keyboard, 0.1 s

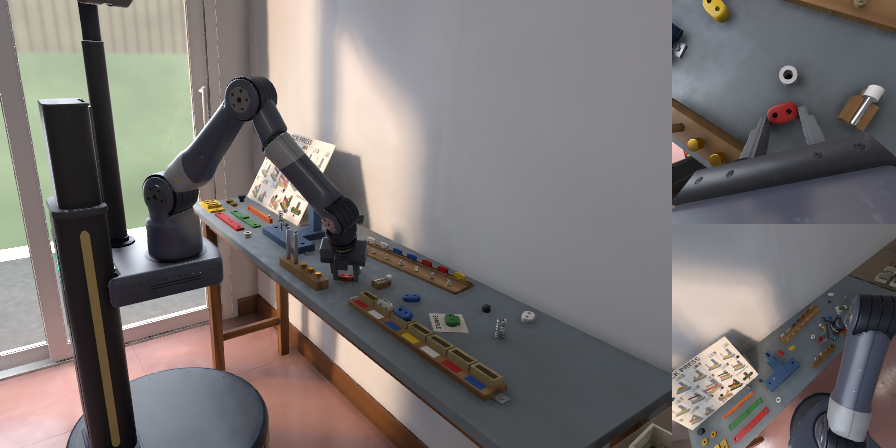R 35 554 1211, 9 88 46, 98 0 -19, 43. Base. Camera 570, 1 32 95, 100 -2 0

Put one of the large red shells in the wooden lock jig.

> d1 r9 x3
